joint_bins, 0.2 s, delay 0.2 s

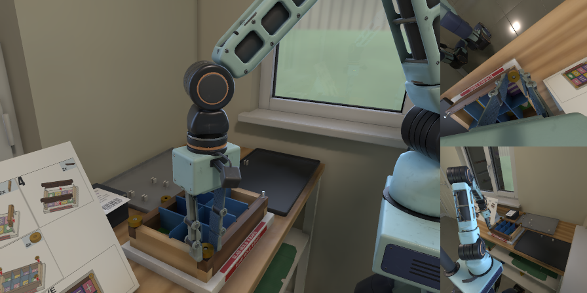R joints -34 23 7 114 -4 43 -117, 366 281 885, 0 0 -100, 33 94 0, 31. Torso joints 302. Base. Camera 128 668 1237, 45 -82 -35, -87 -49 2

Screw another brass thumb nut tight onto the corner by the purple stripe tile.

117 127 115 128 135 128 148 48 128 128 128 128
